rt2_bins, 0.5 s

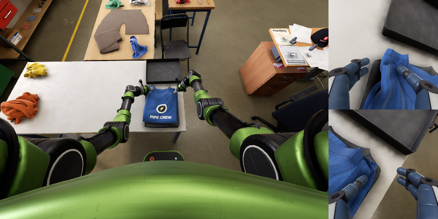R 674 -136 68, 39 9 -92, 61 -77 18, 64, tips 0 -43 145, 12 38 146, -12 38 146. L 668 126 61, 48 -11 -87, 18 -96 22, 61, tips 0 39 146, 12 -38 147, -12 -40 146. Base. Head -1 66. Camera 93 -2 974, 40 -1 -92, -2 -100 0

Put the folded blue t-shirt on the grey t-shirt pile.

0 119 122 154 128 128 128 114 128 135 129 128 128 128 128 128 128 120 136 153 128 128 128 135 128 128 128 128 128 128 128 128 128 128 128 128 128 128
